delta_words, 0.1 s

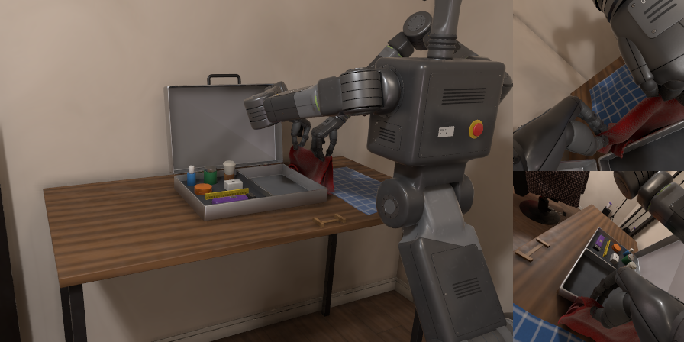R 247 421 1523, 2 100 1, -93 2 -37, 6, tips 12 33 124, 23 54 125, 6 54 124, -10 43 56, -22 41 51. L 177 421 1664, 0 100 0, -85 0 -52, 5, tips 15 -31 126, 23 -50 125, 6 -51 125, -10 -43 56, -22 -42 51. Base. Camera 560, 1 30 95, 100 -4 0

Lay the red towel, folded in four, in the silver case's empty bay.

R left 27 down 16 near 13 tipaway 0 close 6t504517494i499494497m500494497r499499500l501500501 L left 27 down 16 near 13 close 5t502477493i499507497m499508496r500500500l500500500 B500500500
